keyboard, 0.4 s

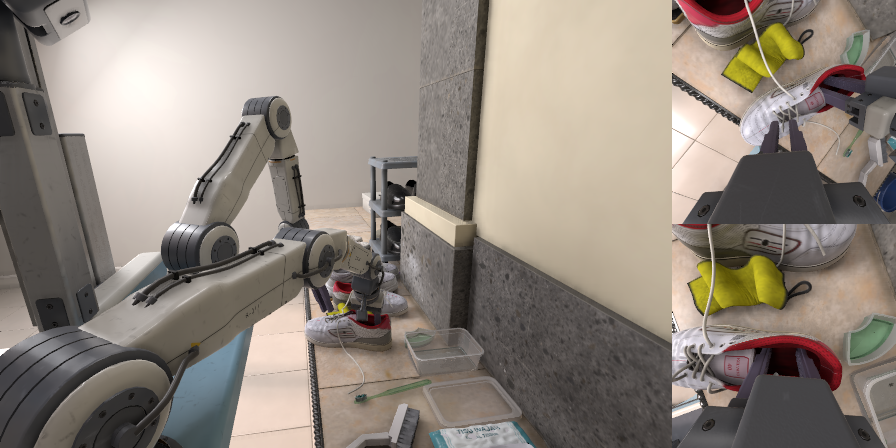R 75 543 822, 7 95 31, 95 4 -32, 35. L -43 480 842, 33 94 -7, 75 -30 -58, 14. Camera 579, -1 27 96, 100 3 0

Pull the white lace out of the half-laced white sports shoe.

R> z6
